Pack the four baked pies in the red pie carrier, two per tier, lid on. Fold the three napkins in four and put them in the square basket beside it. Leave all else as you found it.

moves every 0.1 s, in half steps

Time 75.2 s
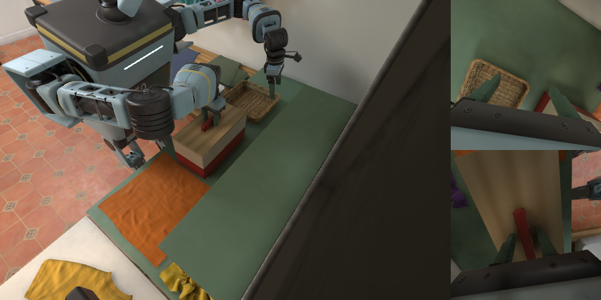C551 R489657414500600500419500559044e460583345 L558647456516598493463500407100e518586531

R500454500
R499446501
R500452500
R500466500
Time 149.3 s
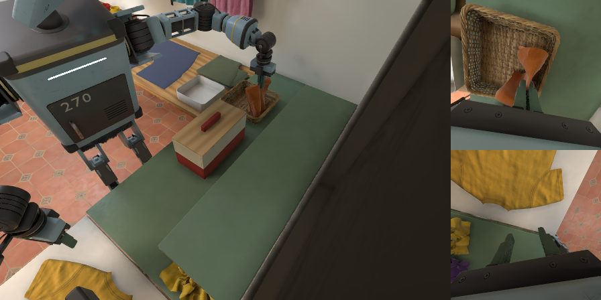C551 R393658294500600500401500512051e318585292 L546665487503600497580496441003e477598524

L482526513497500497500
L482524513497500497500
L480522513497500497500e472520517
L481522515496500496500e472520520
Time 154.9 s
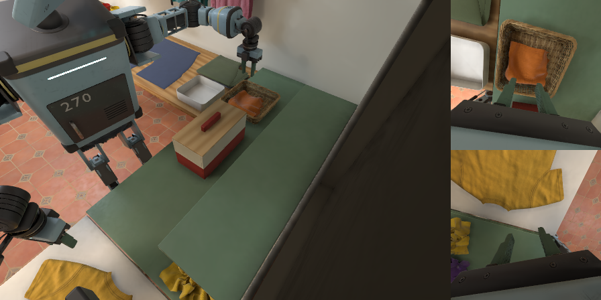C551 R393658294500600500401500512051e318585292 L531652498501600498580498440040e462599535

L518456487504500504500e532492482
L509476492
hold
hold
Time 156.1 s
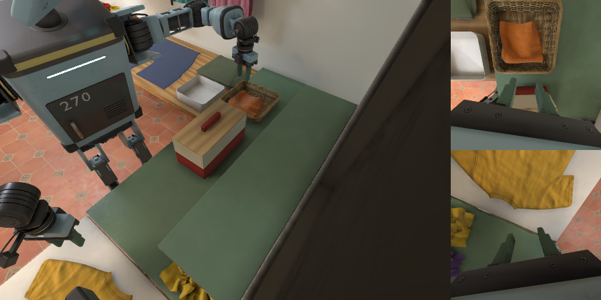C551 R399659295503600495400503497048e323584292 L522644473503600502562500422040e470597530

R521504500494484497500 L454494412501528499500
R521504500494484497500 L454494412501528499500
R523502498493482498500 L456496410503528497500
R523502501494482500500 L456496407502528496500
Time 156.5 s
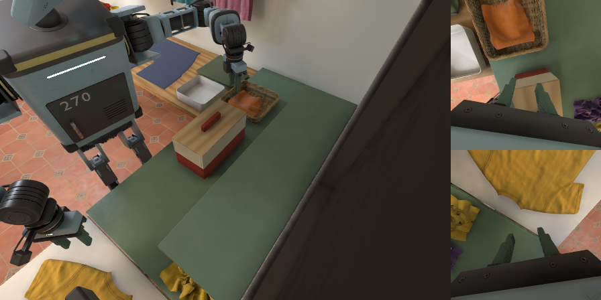C551 R404659294505599491401504484048e327585291 L512643453506600503544500410040e478594523

R523504501496484498500 L455498406500530494500
R521504500494484497500 L455500403500530494500
R521502500494482497497 L455500403500528494500
R523502501494482497500 L455502403499528496500
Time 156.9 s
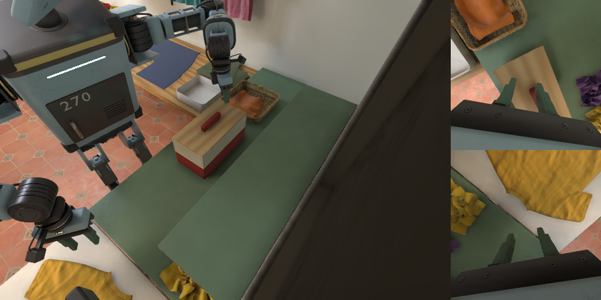C551 R408660294508599488404504471045e330585291 L502643432511599502523499403040e490590508

R523504501494484497500 L455502403497530494500
R523504501494484497500 L453502402499530493500e545480404
R523502501494484497500 L455502400499528493500
R521502500494484497500 L456500402500528494500
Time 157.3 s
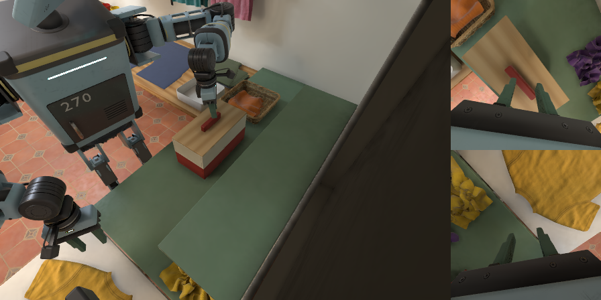C551 R413661295511598485409504459045e334586291 L491644411516599498501498400040e500587487

R524500500494482497500 L455500403500528494500
R523504501494482497500 L453504402500528494500
R523504501494484497500 L455502400499530493500e506486388
R521504500494484497500 L456504402499530493500e498486391
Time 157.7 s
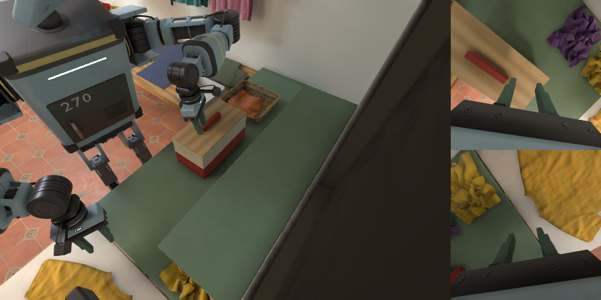C551 R419661295516597483415504447045e337586291 L481644389520598495479499402040e503584462

R521504500494482497500e515496502 L458510403499528493500e490496395
R523504501494482497500 L463520406497526494500e486506402
R523500501494484497497 L469524409497522494500
R521504502496484498500 L474532415497520494500
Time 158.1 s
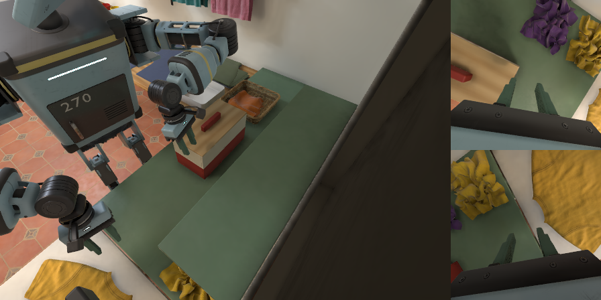C551 R423662295520596481423503436043e340586291 L473648369524597490460500408040e500585439

R523502501494484497500 L478534420495518494500
R523504501493484498500 L481540423496516496500
R523504501493482498500 L482542421496516496500
R524502502494482497500 L482542421495516494500
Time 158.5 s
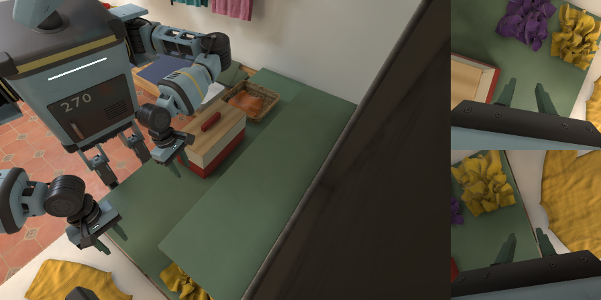C551 R428663295524595480432501427042e343587292 L468656351526595485449500414040e494590424

R521504502494484497500 L483542426496516493500
R517502501496488498500 L486534440497514494500
R513502499499490499500 L489524456497510497500
L497512479
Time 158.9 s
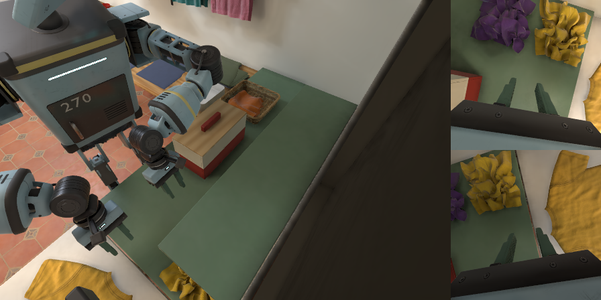C551 R432663295527594480440500420042e345587292 L464663338528594480440501420040e487594414

R501500501
hold
L500500500
R501502499500500500493 L501502499500500500494
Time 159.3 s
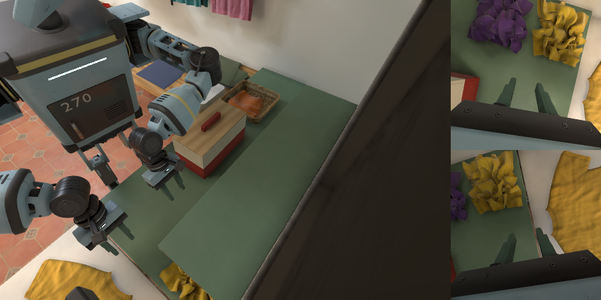C551 R433663295528594480440500420042e346587292 L464664337528594479440500420040e487595413

R512514495 L509512489497500503500
R525528488500500500489 L518526475494500505489
R541544479 L530542459491500505500
R554554473500500500489 L539550448488500508490
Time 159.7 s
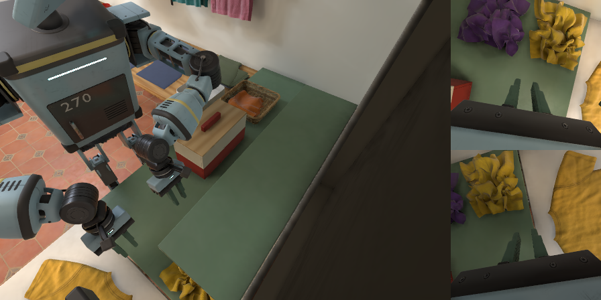C551 R438669292527594480440500420024e351591293 L468669332525594476440495420023e486599413

R558560471 L541556444487500509500
R558560471499502499487 L542556442487500509487
R556560473 L541558444487500509500
R552560474 L538556446488500508500
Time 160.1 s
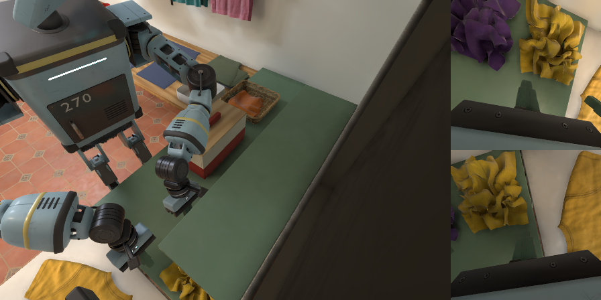C551 R450682286527594479440500420000e364601298 L477682319518593468441484421000e482609410

R541552479 L532550458491500505500
R529542484 L524544470494500503500
R522538488 L518540478
R516538491 L512538484
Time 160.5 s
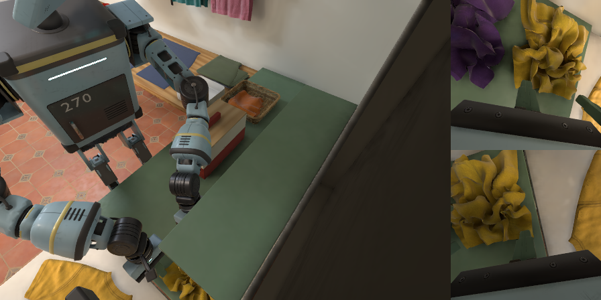C551 R457691282527594479440500420000e372609303 L482691312515592464441479422000e475616405

R510530493 L508532490
R507522496500500500500 L506524495
R503516497 L503518497
R500516500 L500516500
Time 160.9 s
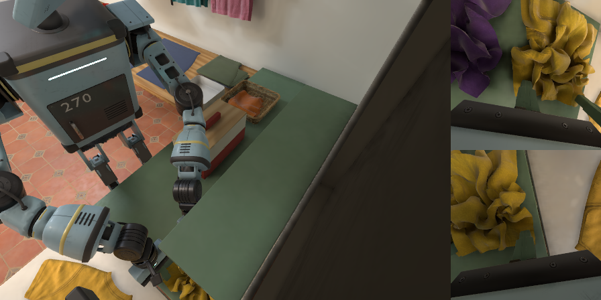C551 R459698281527594479440500420000e375613306 L484697310515592464441479422000e471620403

R500512500 L500512500
R500510500 L499508499
R500504500 L500504500
L500504500
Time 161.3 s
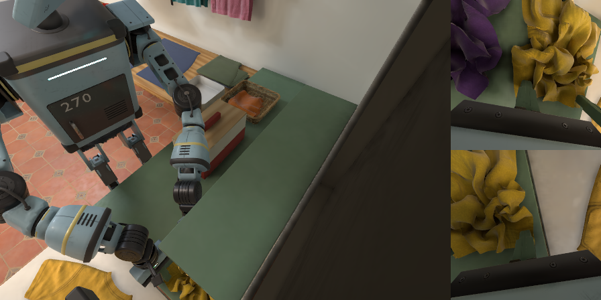C551 R459700281527594479440500420000e376614307 L484699310516592464441479422000e470621402

hold
hold
R497504503 L497504503
R493504504 L495504507
R487504509 L491504514
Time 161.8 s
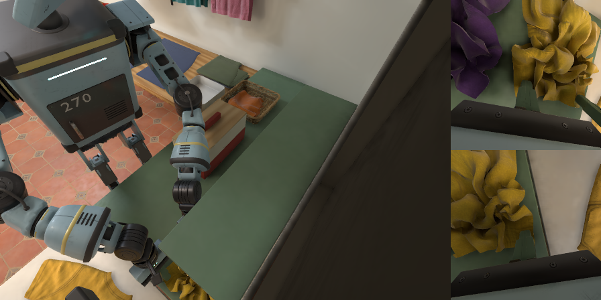C551 R458700281528594479440500420000e375614306 L483699311516592464441479422000e471621403

R480504513 L486504521
R475504517e481484485 L482504528
R471504519 L479504530
R469504520 L477504532
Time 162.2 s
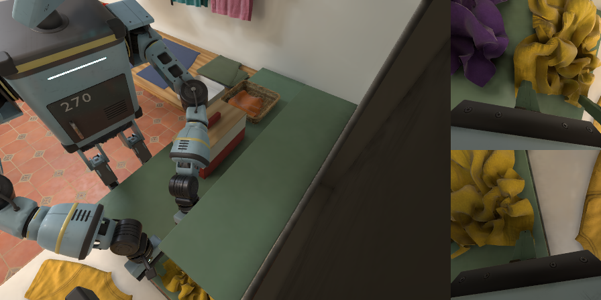C551 R453700285528594479440500420000e371611303 L480699316516592463441479422000e476620407

R469504520 L479504533
R469504520 L480504532
R469504520 L480504532
R469504520 L479504533
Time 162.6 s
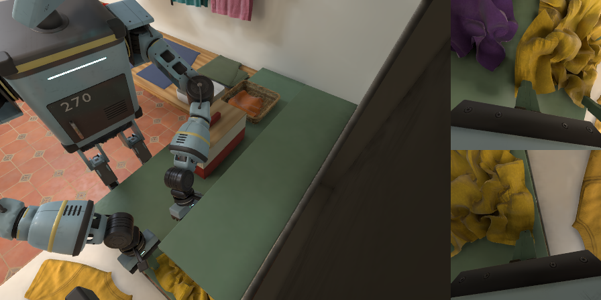C551 R447700289528594479440500420000e366609300 L475699322516592463441479422000e481619412

R469504520 L480502532
R474504516 L483504526
R481504512 L489504518500500500500
L492502510
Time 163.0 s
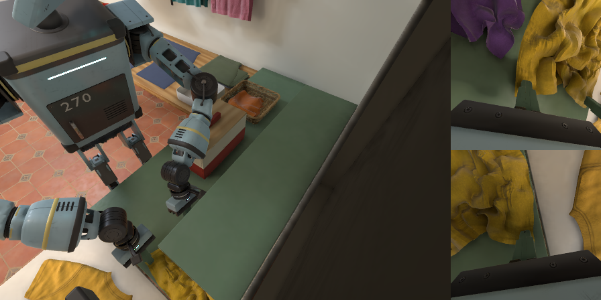C551 R442700293528594479440500420000e362608298 L472699328516592463441479422000e484619416

hold
R497504500
hold
L500504503
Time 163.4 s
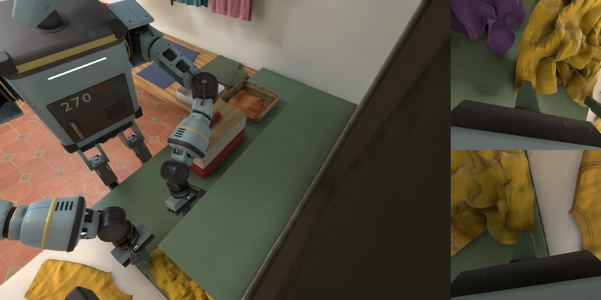C551 R442700293528594479440500420000e361608298 L471699328516592463441479422000e484618416

R493504504 L498504510503500500500
R485504511 L496504520506500497500
R475504517 L491504532509500495500
R469504520 L490504542510500493500
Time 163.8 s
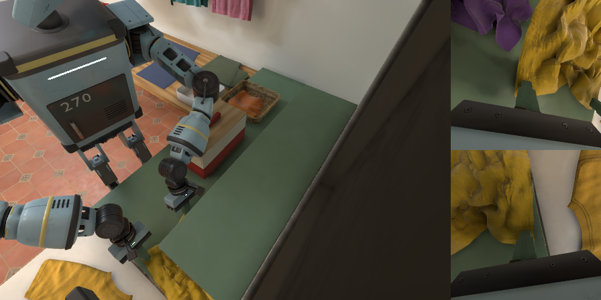C551 R438700296528594479440500420000e359607297 L470699333518593467440484421000e485618417

R465504521 L490504545510500493500
R465504521 L490504545510500493500
R466504523 L488504543510498493500
R466504523 L488504543510500493500e506490503
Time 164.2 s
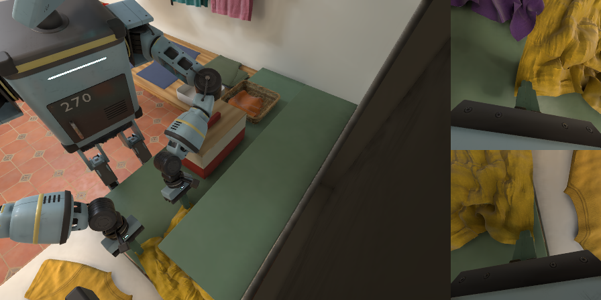C551 R432700301528594479440500420000e354607295 L468699342523594473440492420000e487617419

R466504523 L487504545512500492500
R466504523 L485504543512500492500
R466504523 L481504542
R465504521499500501500 L481504542
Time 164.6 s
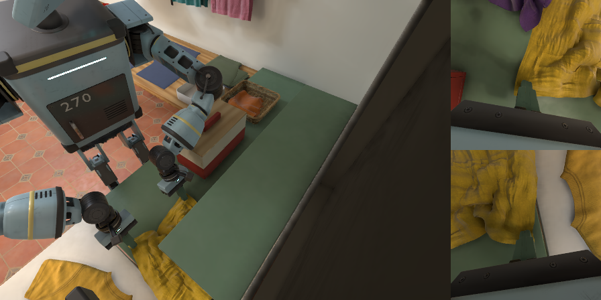C551 R425700306528594479440500420000e349607294 L464699351527594478440499420000e488615420

R466504523 L480504540
R466504523 L477504537
R466504523e483498496 L476504536
R466504523 L474504537
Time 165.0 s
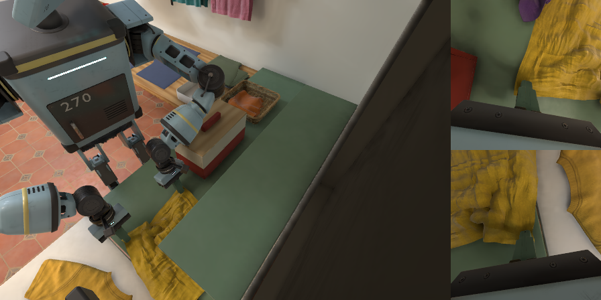C551 R418700311528594479440500420000e345607293 L459699359527594478440499420000e490615424

R465504524503500503500 L471504537
R465504524 L470504535503500500500
R465504524504500504500 L470506533504500502500
R465504524503500506500 L467506533504500504500
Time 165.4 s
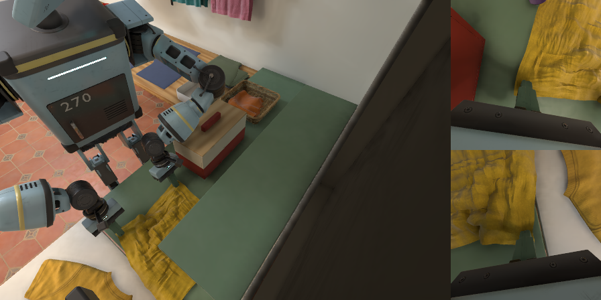C551 R411700316526595481440500420000e341607292 L453700366526594479440499420000e491617425

R466504523503500506500 L467506533504498504500
R465504524504500504500 L467506533505500506500
R464504522504502504500 L465506532505500506500
R464504522503502506500 L465506532505500506500
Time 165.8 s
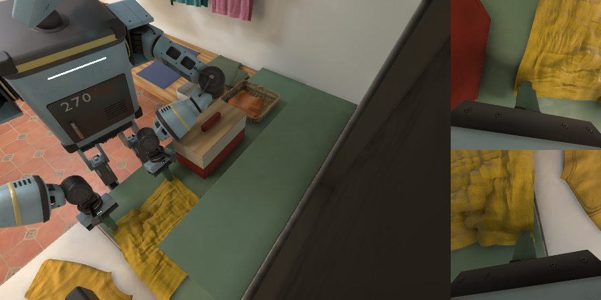C551 R404700321523596482440500420000e338608292 L446700372523596482440499420000e490618426

R465504524503500506500 L463506531505500506500
R466504523504500504500 L465506530505500506500
R474504519504500504500 L471506524504500504500
R480504513e499498499 L479506519503500503500
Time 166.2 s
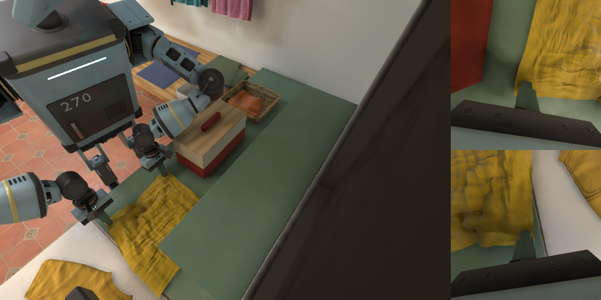C551 R398700325520597485440500420000e335609292 L440700378520597484440499420000e490620426

R488504508
hold
hold
R494504503 L494506508
R490504507 L488506516
